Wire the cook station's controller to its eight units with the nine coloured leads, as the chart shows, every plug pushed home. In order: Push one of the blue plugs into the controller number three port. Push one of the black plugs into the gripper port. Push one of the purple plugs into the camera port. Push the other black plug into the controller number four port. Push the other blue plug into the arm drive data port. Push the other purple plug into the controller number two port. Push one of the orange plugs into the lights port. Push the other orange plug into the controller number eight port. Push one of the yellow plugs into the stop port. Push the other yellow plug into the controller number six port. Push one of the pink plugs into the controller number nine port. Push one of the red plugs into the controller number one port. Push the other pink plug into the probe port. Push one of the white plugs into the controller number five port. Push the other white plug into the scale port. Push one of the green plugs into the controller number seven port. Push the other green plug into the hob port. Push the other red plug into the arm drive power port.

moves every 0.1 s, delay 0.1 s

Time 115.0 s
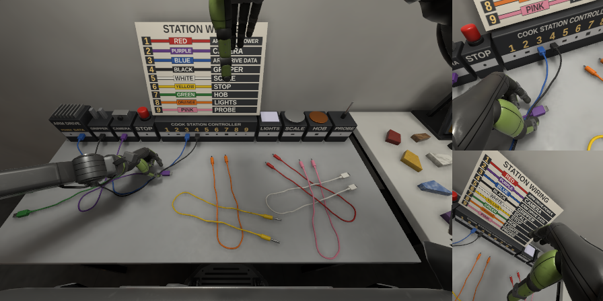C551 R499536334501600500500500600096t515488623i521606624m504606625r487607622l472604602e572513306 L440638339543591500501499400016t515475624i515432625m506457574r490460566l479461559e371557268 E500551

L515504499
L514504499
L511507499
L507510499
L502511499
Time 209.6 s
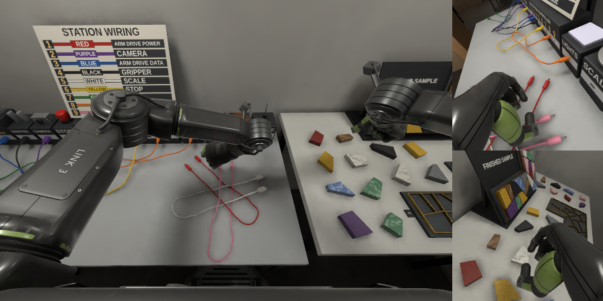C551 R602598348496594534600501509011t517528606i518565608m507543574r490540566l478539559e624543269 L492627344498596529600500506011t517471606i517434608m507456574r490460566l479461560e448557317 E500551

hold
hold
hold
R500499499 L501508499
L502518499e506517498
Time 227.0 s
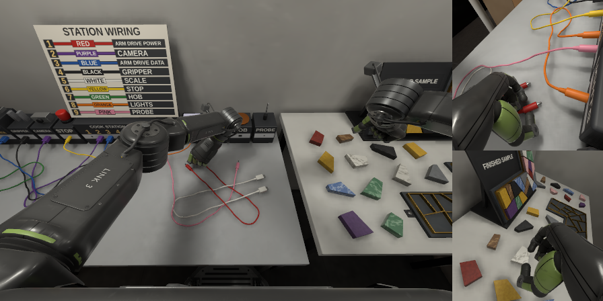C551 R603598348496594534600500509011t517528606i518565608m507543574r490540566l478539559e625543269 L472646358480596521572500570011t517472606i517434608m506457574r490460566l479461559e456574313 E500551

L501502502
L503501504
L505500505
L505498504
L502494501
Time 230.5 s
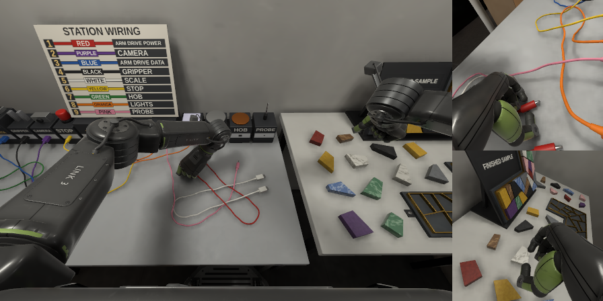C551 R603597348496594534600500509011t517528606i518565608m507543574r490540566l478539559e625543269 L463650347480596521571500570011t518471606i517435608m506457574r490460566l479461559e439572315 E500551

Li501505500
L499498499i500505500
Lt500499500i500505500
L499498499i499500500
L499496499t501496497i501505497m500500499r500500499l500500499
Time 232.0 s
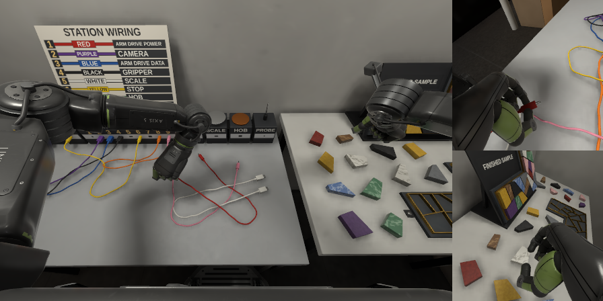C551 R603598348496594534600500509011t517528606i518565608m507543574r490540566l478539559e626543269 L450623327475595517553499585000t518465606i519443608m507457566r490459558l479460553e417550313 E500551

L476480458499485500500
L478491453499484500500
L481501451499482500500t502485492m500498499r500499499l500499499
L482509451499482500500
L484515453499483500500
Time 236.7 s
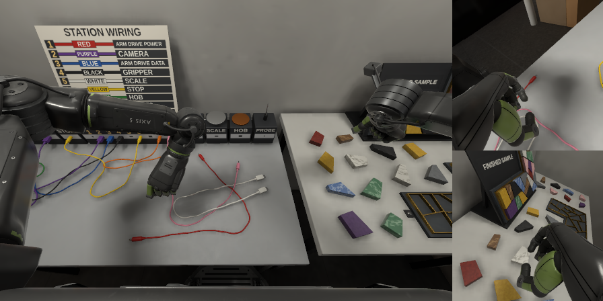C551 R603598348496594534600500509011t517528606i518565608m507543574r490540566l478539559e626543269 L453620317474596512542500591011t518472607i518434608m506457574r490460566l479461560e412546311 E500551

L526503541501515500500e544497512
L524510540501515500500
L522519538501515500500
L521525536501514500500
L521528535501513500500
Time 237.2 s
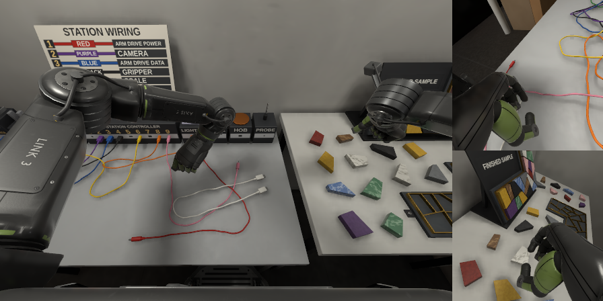C551 R603598348496594534600500509011t517528606i518565608m507543574r490540566l478539559e625543269 L467626339478596518565501576011t518472607i518434608m506457574r490460566l479461560e435547317 E500551

L520530535502513500500
L519529533502514499500e535538496
L514525526501512499500e526537493
L508520517501508500500e521528492
L503510509501505500500
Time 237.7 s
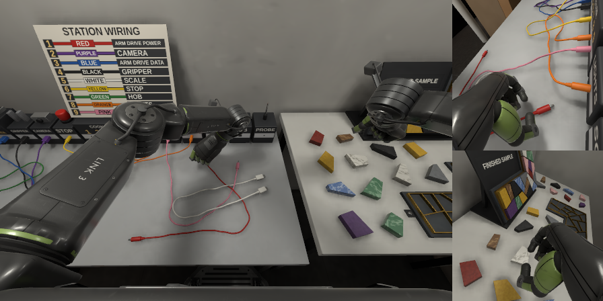C551 R603598348496594533600500509011t517528606i518565608m507543574r490540566l478539559e625543269 L477640356483596523580501560011t518472607i518434608m506457574r490460566l479461560e454563315 E500551

L500504502501502500500
hold
hold
hold
hold
L498499498
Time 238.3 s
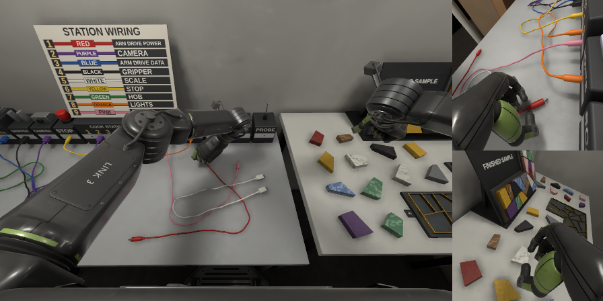C551 R603598348496594534600500509011t517528606i518565608m507543574r490540566l478539559e625543269 L478642358483596524582500557011t518472607i518434608m506457574r490460566l479461560e458567314 E500551

hold
hold
hold
L495501500
L491504501e496507499
L489507502500499500500e497512498
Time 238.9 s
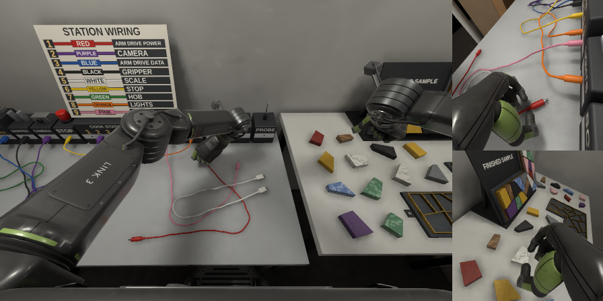C551 R603598348496594534600500509011t517528606i518565608m507543574r490540566l478539559e625543269 L478643358483596524582500557011t518472607i518434608m506457574r490460566l479461560e457567315 E500551

L489509503e497514496
L492511502e501515496
L495512500e503515495
L498509499e505512496
L499505499e505508497
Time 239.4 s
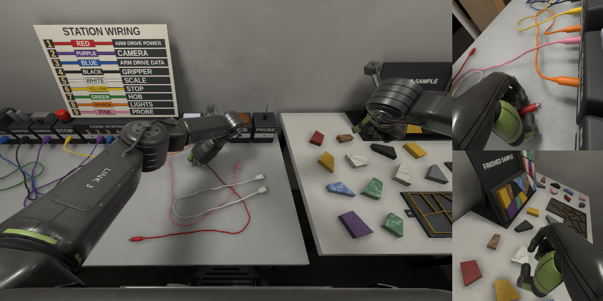C551 R603598348496594534600500509011t517528606i518565608m507543574r490540566l478539559e625543269 L474648360483596523581500558011t518472607i518434608m506457574r490460566l479461560e455574313 E500551

Le503504498
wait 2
L499500498
L499501498
Li499500500
hold
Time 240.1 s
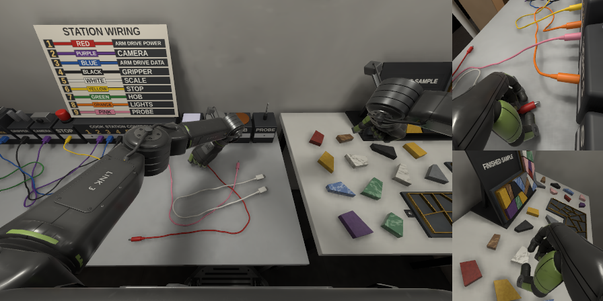C551 R603597348496594534600500509011t517528606i518565608m507543574r490540566l478539559e625543269 L474650360483596524581500558011t518472606i518435608m506457574r490460566l479461560e456576312 E500551

hold
L499499498t500495500i501505500
L499498498
hold
Lt500498500i500505500
hold
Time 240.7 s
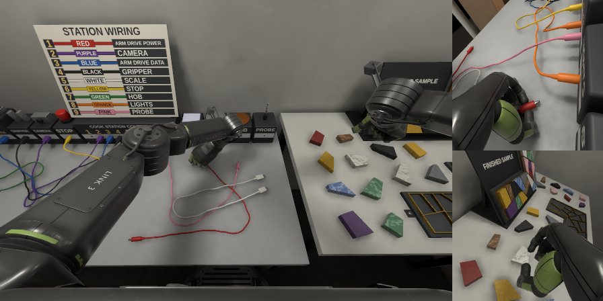C551 R603598348496594533600500509011t517528606i518565608m507543574r490540566l478539559e625543269 L474650360483596524581500558004t518467606i518439607m507457574r490460566l479461560e455576312 E500551

L499498498t500498500i500502500
L499496499t500499498i500502498
L499492498t501492495i502508495m500500497r500499498l500499498
L497483494500498500500t502486492i503514492r500500497l501500497
L493475488500496500500t502486492i503513492m500500497r500500497l501500497
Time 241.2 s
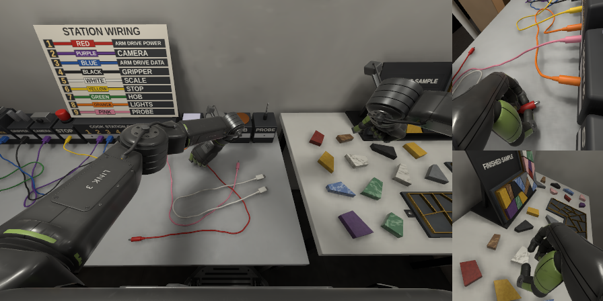C551 R603598348496594534600500509011t517528606i518565608m507543574r490540566l478539559e625543269 L474647359483596524581500558001t518465605i519443606m507457572r490460564l479461559e454575313 E500551

L484478474501493500500t502485492i503514492m500500497r500500497l501499497
L476486460500489499500m500500497r500500497l501500497e456483505
L472493453499486500500m500500497r500500497l500500498e460477503
L470496453499485500500m500500497r500499497l500500498e465476501
L465498458499486500500e465475498
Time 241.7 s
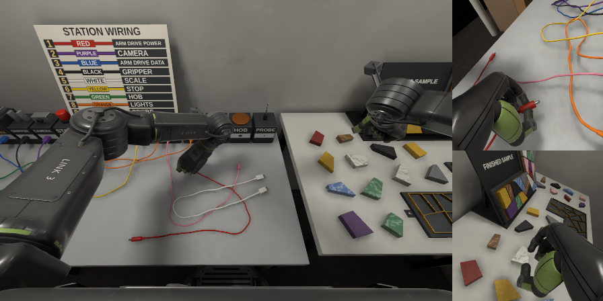C551 R603597348496594534600500509011t517528606i518565608m507543574r490540566l478539559e626543269 L463640342479595521570499572000t518465605i519443607m507457568r490460560l479461554e435566316 E500551

L459498464499488500500i503515491m500500497r500499498l500499498e459480493
L452499473499490500500
L448500480499492500500
L445499484499493500500t501485492m500499498r499499499l500499499
L446500485499494500500
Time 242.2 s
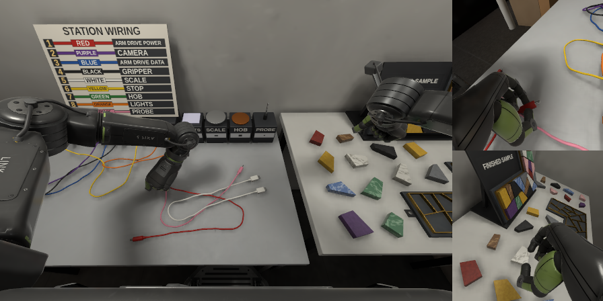C551 R603597348496594534600500509011t517528606i518565608m507543574r490540566l478539559e626543269 L439639326475595517555500583000t518465605i519443607m507457564r490459557l479459552e412557311 E500551

L447499487500495500500
L446499489500498500500m500499500r500499499
L445498496500505500500
L444496502500511500500
L445495507501515500500
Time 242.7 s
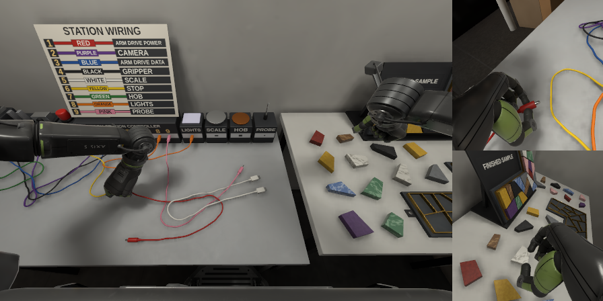C551 R604597348496594534600500509011t517528606i518565608m507543574r490540566l478539559e626543269 L410638322476596516555500583000t518465605i519443607m507455563r490458556l478459551e390553297 E500551

L446495509501518501500
L446495511501519501500
L448494514501519500500e478499470
L456492525502519498500e484501476
L466490537504520496500e491498485
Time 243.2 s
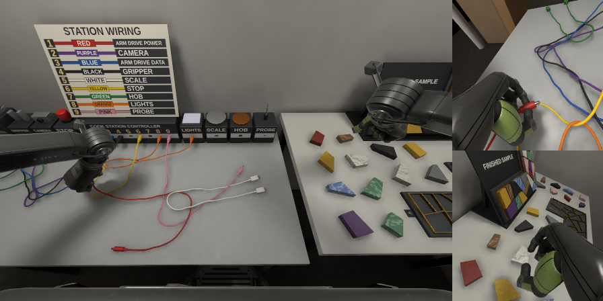C551 R604597348496594534600500509011t517528606i518565608m507543574r490540566l478539559e626543269 L381636329484596523579498561000t518465605i519443607m507455563r490458556l478459551e377551281 E500551

L477490547505521493500e497497495
L484490550505523490500e500497500
L486493544505526487500e498499497
L485497534504528485500
L482503517503529484500
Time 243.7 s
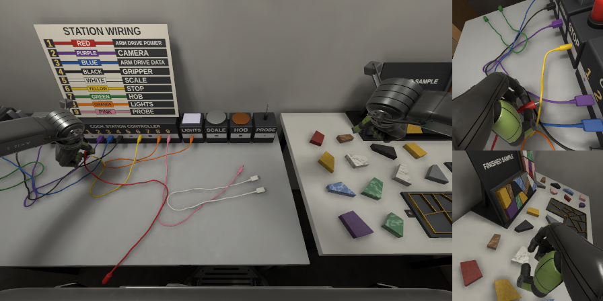C551 R603598348496594533600500509011t517528606i518565608m507543574r490540566l478539559e626543269 L371633353514594530595479522000t518465605i519443607m507455563r490458556l478459551e374549276 E500551

L481508504503527485500
L479510505503518490500
L482509511502508496500
L491505510501503499500
L498501504
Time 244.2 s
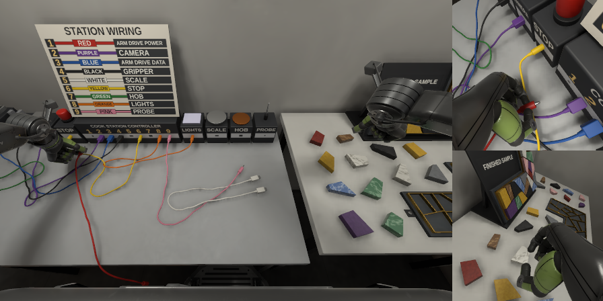C551 R604597348497594534600500509011t517528606i518565608m507543574r490540566l478539559e626543269 L363638358541589522591461491000t518464605i519443607m507455563r490458556l478459551e373553274 E500551

hold
hold
hold
hold
L501498500
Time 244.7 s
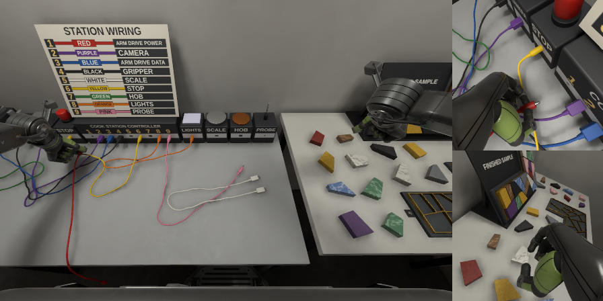C551 R604597348497594534600500509011t517528606i518565608m507543574r490540566l478539559e626543269 L362638358541589523591461490000t518465605i519443607m507455563r490458556l478459551e373554274 E500551

L502498500
hold
hold
hold
hold
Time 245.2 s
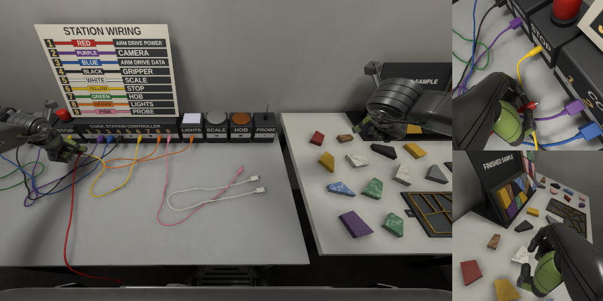C551 R604597348497594534600500509011t517528606i518565608m507543574r490540566l478539559e626543269 L362638358541589523591461490000t518465605i519443607m507455563r490458556l478459551e373554274 E500551

hold
hold
Lt503485492
hold
hold
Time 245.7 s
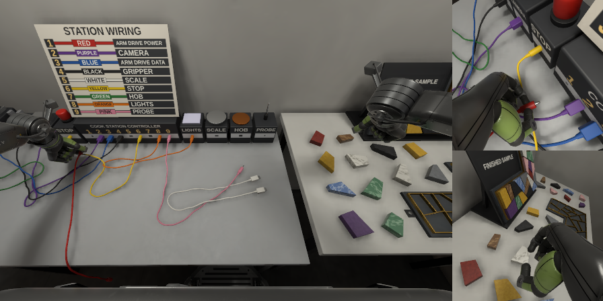C551 R604597348497594534600500509011t517528606i518565608m507543574r490540566l478539559e626543269 L362638358541589523591461490000t518465606i519443607m507455563r490458556l478459551e373554274 E500551

hold
hold
L501500498499497500500
L501501496498494500500
L501501494497492499500
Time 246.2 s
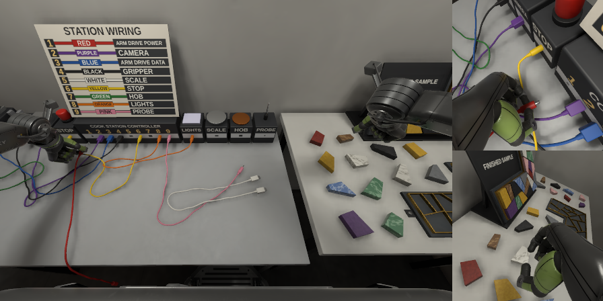C551 R604597348497594534600500509011t517528606i518565608m507543574r490540566l478539559e626543269 L363639358540589523592461493000t519465606i519444607m507455563r490458556l478459551e373554274 E500551

L500501493497491499500t501484491i503516491
L500501494498492500500
L501500496498495500500
L501499497499497500500
hold
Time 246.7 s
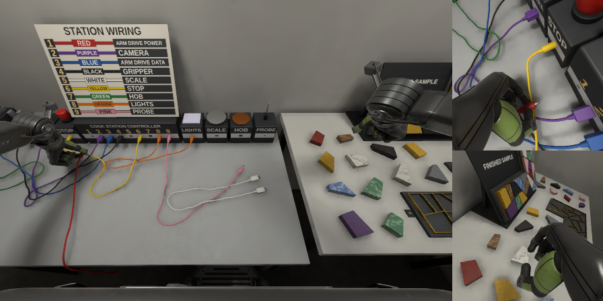C551 R604597348497594534600500509011t517528606i518565608m507543574r490540566l478539559e626543269 L362640356537590524591460507000t518465606i519444608m507455563r490458556l478459551e374554275 E500551

L500499499500500500500
hold
hold
hold
hold
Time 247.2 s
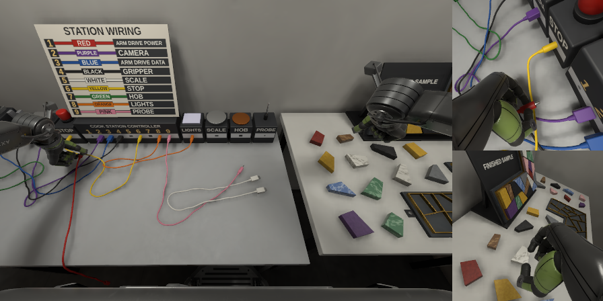C551 R604597348497594534600500509011t517528606i518565608m507543574r490540566l478539559e626543269 L362640356537590524591460507000t518465606i519444608m507455563r490458556l478459551e374554275 E500551

hold
hold
hold
hold
L501499506
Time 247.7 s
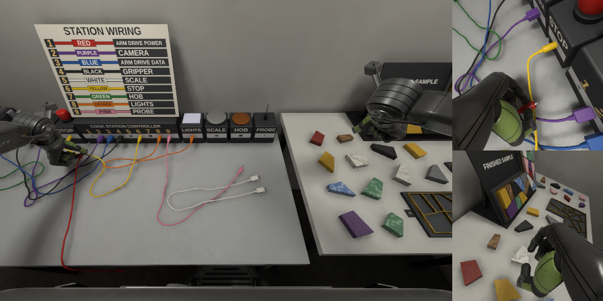C551 R604597348497594534600500509011t517528606i518565608m507543574r490540566l478539559e626543269 L362640356537590524591460507000t518465606i519444608m507455563r490458556l478459551e374554275 E500551

L500499514
L500498520
L500498521
L500498522
L499498522500499500500
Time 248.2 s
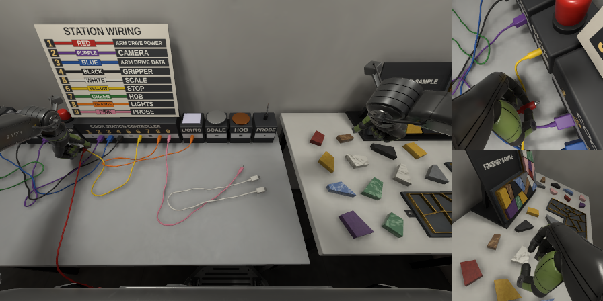C551 R604597348497594534600500509011t517528606i518565608m507543574r490540566l478539559e626543269 L362640365537590524591460507000t518465606i519444608m507455563r490458556l478459551e379556283 E500551

L500498518
L500499513
L500499508
L500499505
L501498504
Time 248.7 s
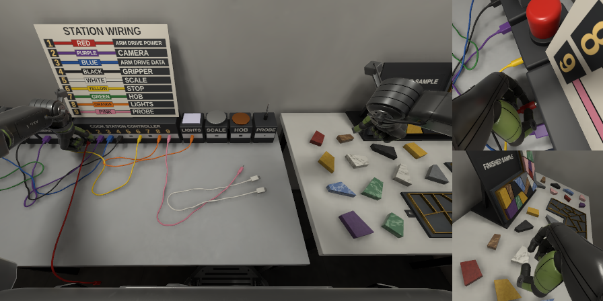C551 R604597348497594534600500509011t517528606i518565608m507543574r490540566l478539559e626543269 L362640373538590524591460508000t518465606i519444608m507455563r490458556l478459551e386560292 E500551

L500498503
hold
L500499501
hold
hold
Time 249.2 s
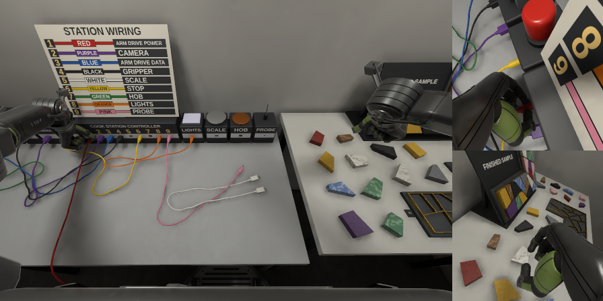C551 R604597348497594534600500509011t517528606i518565608m507543574r490540566l478539559e626543269 L362640374537590524591460508000t516465606i519444608m507455563r490458556l478459551e388561294 E500551

hold
hold
hold
L500498503498498500500
L499498506496496500500
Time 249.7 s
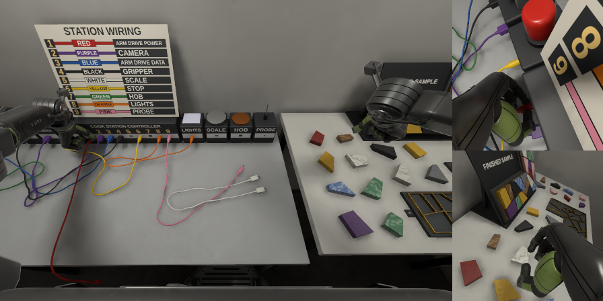C551 R604597348497594534600500509011t517528606i518565608m507543574r490540566l478539559e626543269 L362640374537590524591460509001t516465606i519444608m507455563r490458556l478459551e388561294 E500551

L500498508496495500500t505483490
L502498506497495499500e539518526
Le529513517
L503498504
hold
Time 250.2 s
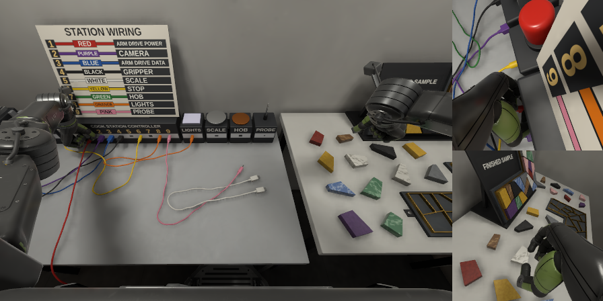C551 R603598349496594534600500509011t517528606i518565608m507543574r490540566l478539559e626543270 L362640376537591521590460518000t513465606i519444608m507455563r490458556l478459551e402568305 E500551

hold
hold
hold
hold
Lt509483490
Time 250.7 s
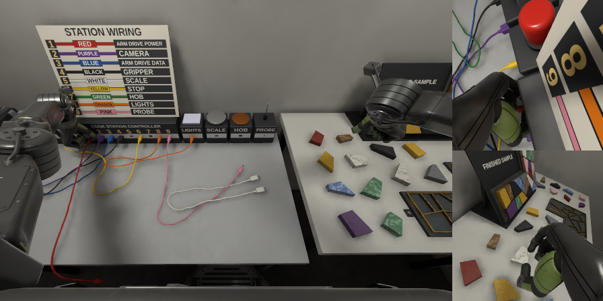C551 R603598349496594534600500509011t517528606i518565608m507543574r490540566l478539559e626543270 L362640376537591521590460518000t513464606i519444608m507455563r490458556l478459551e403568305 E500551

hold
hold
L500500500500500500500
hold
hold
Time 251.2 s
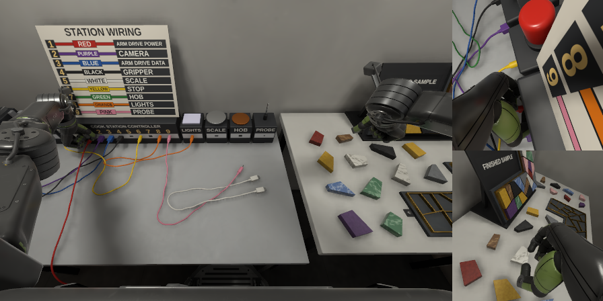C551 R603598349496594534600500509011t517528606i518565608m507543574r490540566l478539559e626543270 L361640376537591521590460518000t513465606i519444608m507455563r490458556l478459551e402568304 E500551

hold
Lt508485493i503512493
Lt503494498i501505498
Lt500501500i500499500
Lt500503500i500497500
